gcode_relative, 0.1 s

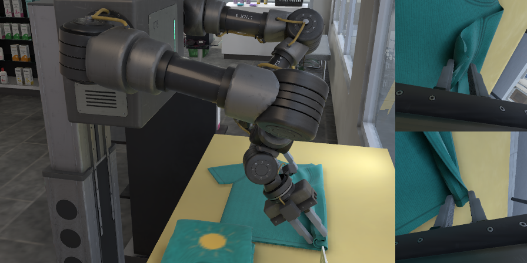R 514 -120 833, 64 0 -77, 77 0 64, 27. L 439 178 841, 60 0 -80, 80 1 60, 26. Base. Camera 455 -1006 1432, -22 90 -38, 97 23 0

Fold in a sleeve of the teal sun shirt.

T1 G91 G1 X0.9 Y-0.2 Z0.8 A0.3 B0.4 C0.0 S33.7
T2 G91 G1 X-0.1 Y-0.2 Z0.6 A0.1 B0.7 C0.1 S34.5
